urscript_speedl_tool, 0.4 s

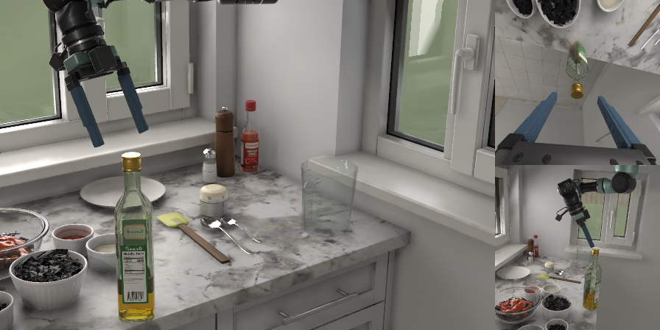R -202 385 1267, 37 88 -29, 69 -5 73, 80. Camera 710, 0 33 94, 100 -1 0

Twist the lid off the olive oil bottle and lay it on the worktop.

speedl(in_tool([-0.012, -0.011, 0.012, -0.01, -0.05, -0.23]), a=5)
rq_move(0)
